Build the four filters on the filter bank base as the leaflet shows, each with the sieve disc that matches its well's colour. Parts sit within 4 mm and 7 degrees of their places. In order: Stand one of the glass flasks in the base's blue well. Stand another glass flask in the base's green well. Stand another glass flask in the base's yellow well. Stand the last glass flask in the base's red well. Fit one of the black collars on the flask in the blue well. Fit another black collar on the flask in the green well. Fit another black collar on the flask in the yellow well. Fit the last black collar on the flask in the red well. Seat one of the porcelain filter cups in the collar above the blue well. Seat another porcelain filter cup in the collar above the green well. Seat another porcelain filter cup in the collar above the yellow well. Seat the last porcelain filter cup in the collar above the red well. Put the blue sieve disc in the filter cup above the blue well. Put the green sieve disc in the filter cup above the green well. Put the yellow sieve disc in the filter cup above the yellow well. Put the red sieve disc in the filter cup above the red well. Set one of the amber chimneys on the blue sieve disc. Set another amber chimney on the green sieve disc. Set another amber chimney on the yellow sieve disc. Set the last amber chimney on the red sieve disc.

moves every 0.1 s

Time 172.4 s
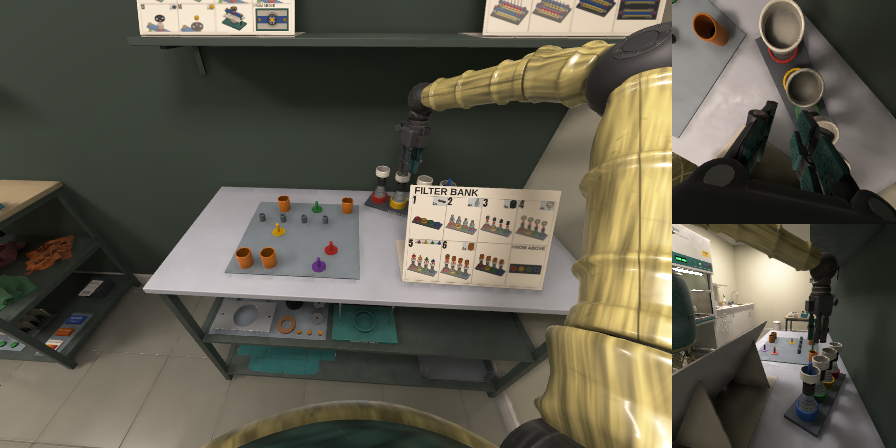C539 R566605459500600500593500537029e607514350 E487540

R448510505e469503516
R449513505e469505516
R450517505e468508516
R450517506e467509516
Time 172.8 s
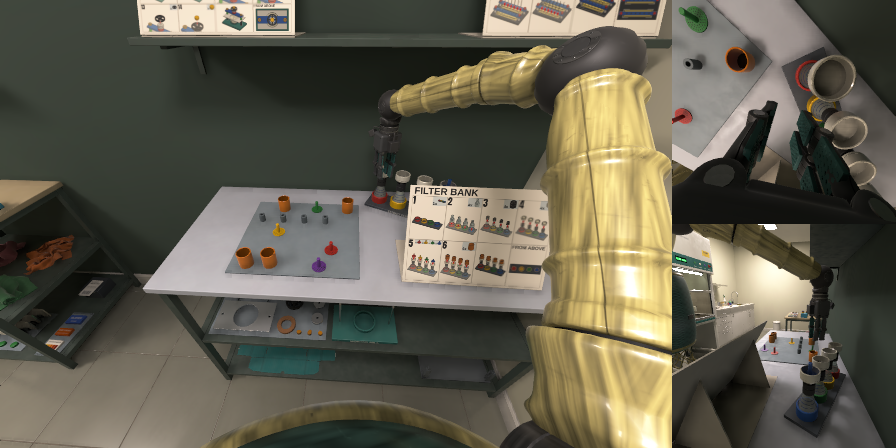C539 R544611461500600500593500537029e592516358 E487540

R450519505e467511515
R450518505e466511514
R450518505e465513514
R450518505e464514513
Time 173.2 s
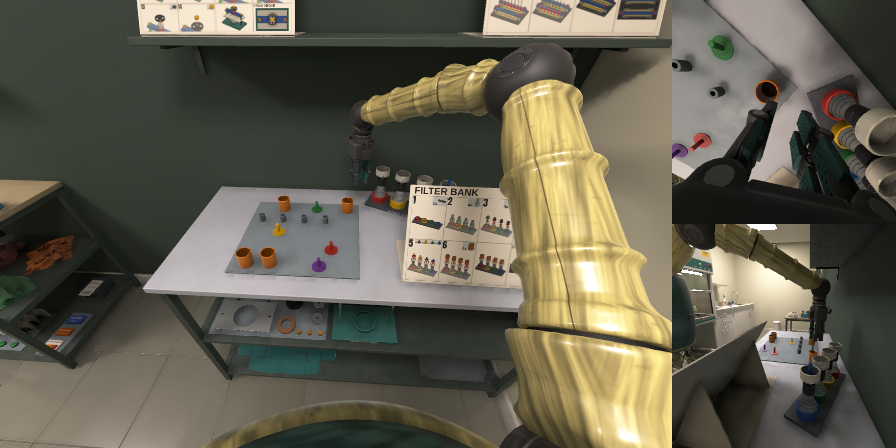C539 R522619464500600500593500537029e577521364 E487540

R451518505e464515512
R450518505e462517511
R451518505e462519510
R452519505e462521509
